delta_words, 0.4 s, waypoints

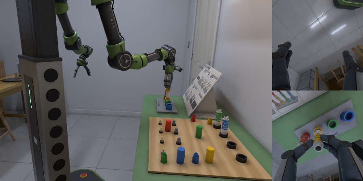R 225 298 1247, -1 100 -2, -46 -2 -89, 16, tips 0 -17 145, 12 15 146, -12 17 146. L -491 335 1744, 0 100 0, -70 0 -71, 126, tips 0 75 145, 12 -74 147, -12 -74 147. Base. Camera 433, 1 26 97, 100 -2 0

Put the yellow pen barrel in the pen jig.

R down 16 near 3 tipaway 0 close 15t500509497i500493497m500493498 L right 0 tipaway 0 B500500500
